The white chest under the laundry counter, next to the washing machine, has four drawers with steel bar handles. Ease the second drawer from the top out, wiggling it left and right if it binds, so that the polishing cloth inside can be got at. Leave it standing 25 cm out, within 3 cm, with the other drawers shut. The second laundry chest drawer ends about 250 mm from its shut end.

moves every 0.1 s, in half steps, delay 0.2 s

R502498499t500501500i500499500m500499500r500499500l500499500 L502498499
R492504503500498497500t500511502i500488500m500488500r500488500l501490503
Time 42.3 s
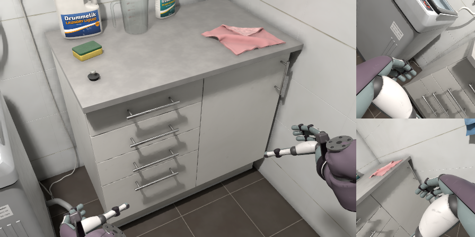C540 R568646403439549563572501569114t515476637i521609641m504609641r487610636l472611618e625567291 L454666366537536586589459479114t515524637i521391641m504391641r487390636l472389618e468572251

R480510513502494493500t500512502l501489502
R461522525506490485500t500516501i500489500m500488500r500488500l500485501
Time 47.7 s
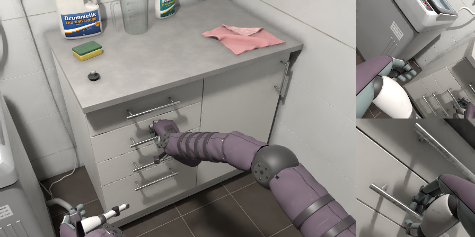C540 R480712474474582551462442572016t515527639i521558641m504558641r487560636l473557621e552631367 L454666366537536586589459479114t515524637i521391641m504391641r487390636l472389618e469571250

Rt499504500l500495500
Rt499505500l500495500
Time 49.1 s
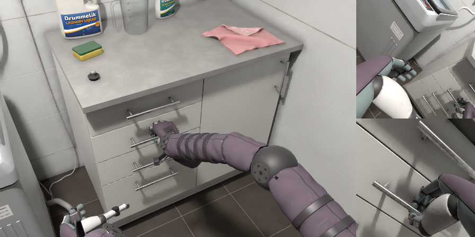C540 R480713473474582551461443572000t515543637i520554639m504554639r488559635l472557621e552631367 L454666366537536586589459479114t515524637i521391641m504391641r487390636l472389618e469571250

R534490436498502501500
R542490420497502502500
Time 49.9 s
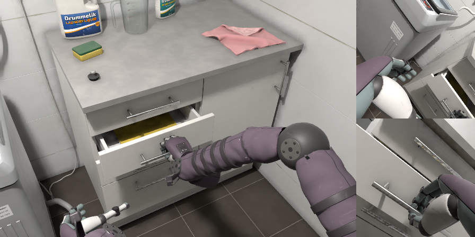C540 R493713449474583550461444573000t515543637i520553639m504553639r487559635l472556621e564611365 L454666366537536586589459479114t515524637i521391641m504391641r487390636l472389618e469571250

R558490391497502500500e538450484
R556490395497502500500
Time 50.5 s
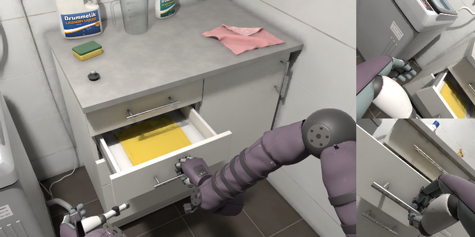C540 R506713425475583549461445574000t515542638i520553639m504553639r487558635l472556621e571601362 L454666366537536586589459479114t515524637i521391641m504391641r487390636l472389618e469571250

R517492467
hold
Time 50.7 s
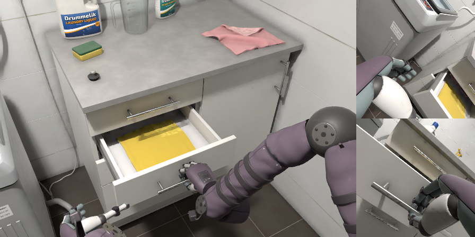C540 R508713421475584549461445574000t515542638i520553639m504553639r487558635l472556620e572600361 L454666366537536586589459479114t515524637i521391641m504391641r487390636l472389618e469571250

hold
hold
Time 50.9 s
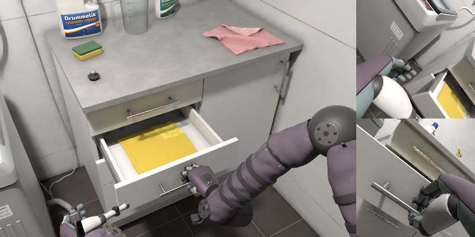C540 R509713419475584548460445574000t515542638i520553639m504553639r487558635l472556620e572599361 L454666366537536586589459479114t515524637i521391641m504391641r487390636l472389618e469571250

hold
R502490496t503523490i500488495m500495498l500497499
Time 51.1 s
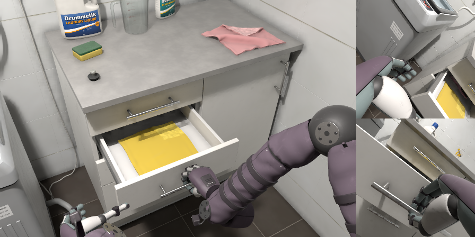C540 R509713419475584548460445574000t515542638i520553639m504553639r487558635l472556620e572599361 L454666366537536586589459479114t515524637i521391641m504391641r487390636l472389618e469571250

R504488495t501508497i500496498m500498499r500498499l500499500
R504486492t500499500i500501500m500501500r500501500l500501500
R506482491t500498500i499503500m500503500r500503500l500504500
R508474487498502501500t500496499i499504499m500505499r500505500l500506500
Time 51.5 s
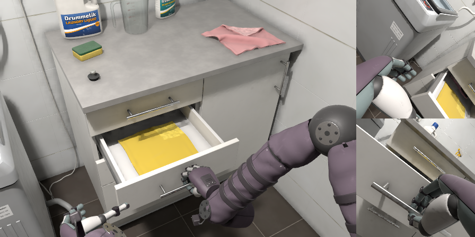C540 R509713418474584548460446574000t515540638i520554640m504553640r487558635l472555620e573598361 L454666366537536586589459479114t515524637i521391641m504391641r487390636l472389618e469571250

R511466482497502500500t500497499i500501500m500501499r500502500l500502500
R517452472492502496500t501491499i501508500m500507499r500507500l500507500
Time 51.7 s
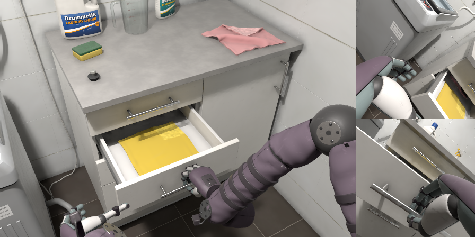C540 R509711418474584548461445574007t514535639i520557640m504557641r487560635l472558620e573597360 L454666366537536586589459479114t515524637i521391641m504391641r487390636l472389618e469571250

R521438464488500494500t501475500i501520501m500518500r500517500l500515501
R523424457485500494500t500472501i501523501m500518501r500517501l500522500
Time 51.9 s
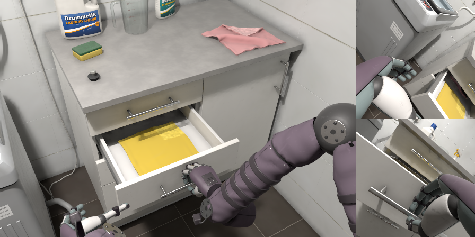C540 R510708417474584548461446575009t514534638i520558640m504558640r487562635l472560620e575594358 L454666366537536586589459479114t515524637i521391641m504391641r487390636l472389618e469571251

R525414453484500492500t500481501i500513501m500514501r500513500
R525412453485500494500i500503500r500503500
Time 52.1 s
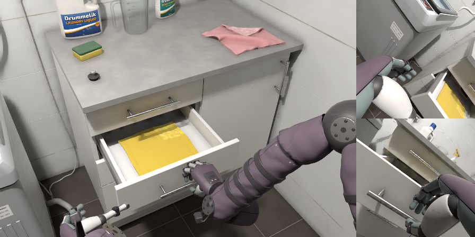C540 R511704414476586545461449576038t515517639i521572640m504570640r487574636l472571621e578588353 L454666366537536586589459479114t515524637i521391641m504391641r487390636l472389618e469572251

R524416456487500492500
R521430461r500499500
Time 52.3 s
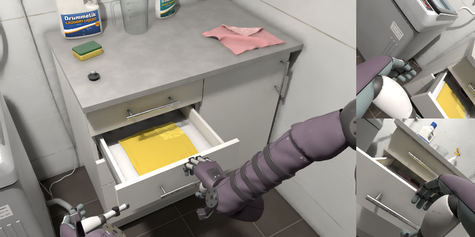C540 R513697410478588542460453578058t515505640i521580641m504578640r487581636l472582621e583582347 L454666366537536586589459479114t515524637i521391641m504391641r487390636l472389618e468572251

R517446469
R511464479
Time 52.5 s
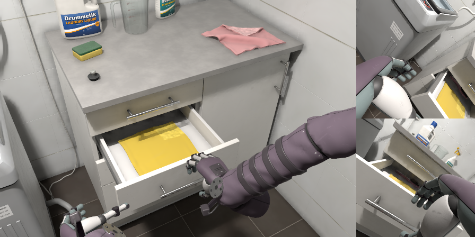C540 R516691407479590539459456580059t515505640i521579641m504579641r487580636l472583620e587577342 L454666366537536586589459479114t515524637i521391641m504391641r487390636l472389618e468572251

R509476486497500500500
hold
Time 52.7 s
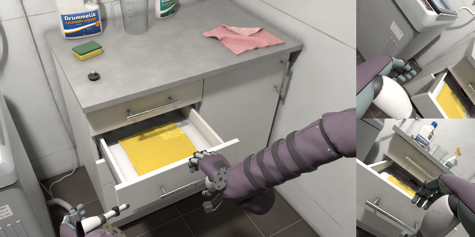C540 R517687404480590538459457580059t515505640i521579641m504579641r487580636l472583620e589575338 L454666366537536586589459479114t515524637i521391641m504391641r487390636l472389618e468572251

hold
hold
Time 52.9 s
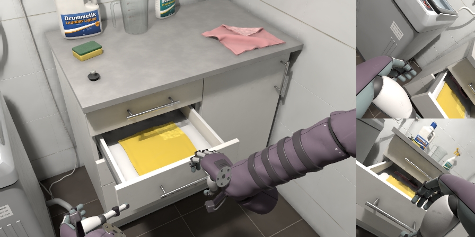C540 R517685403480591537459458581059t515505640i521579641m504579641r487580636l472583620e590574337 L454666366537536586589459479114t515524637i521391641m504391641r487390636l472389618e468572251

hold
hold
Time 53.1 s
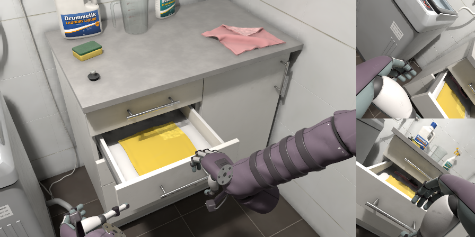C540 R517684403480591537459458581059t515505640i521579641m504579641r487580636l472583620e591574337 L454666366537536586589459479114t515524637i521391641m504391641r487390636l472389618e468572251

hold
hold
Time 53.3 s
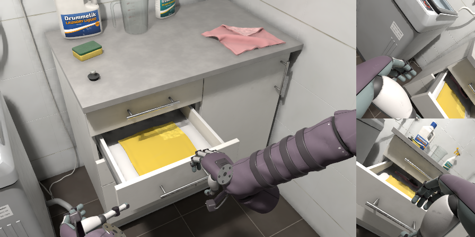C540 R517684403480591537459458581059t515505640i521579641m504579641r487580636l472583620e591574337 L454666366537536586589459479114t515524637i521391641m504391641r487390636l472389618e469572251

hold
hold
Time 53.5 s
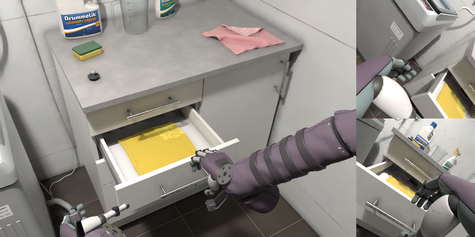C540 R517684403480591537459458581059t515505640i521579641m504579641r487580636l472583620e591574337 L454666366537536586589459479114t515524637i521391641m504391641r487390636l472389618e469572251

hold
hold
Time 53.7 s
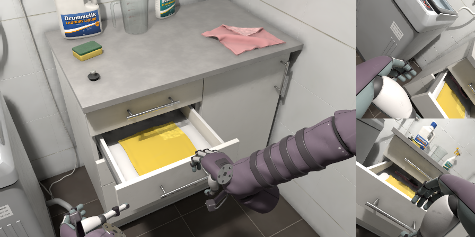C540 R517684403480591537459458581059t515505640i521579641m504579641r487580636l472583620e591574337 L454666366537536586589459479114t515524637i521391641m504391641r487390636l472389618e469572251

hold
hold
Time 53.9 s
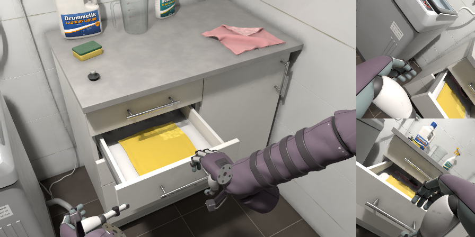C540 R517684403480591537459458581059t515505640i521579641m504579641r487580636l472583620e591574337 L454666366537536586589459479114t515524637i521391641m504391641r487390636l472389618e469572251

done
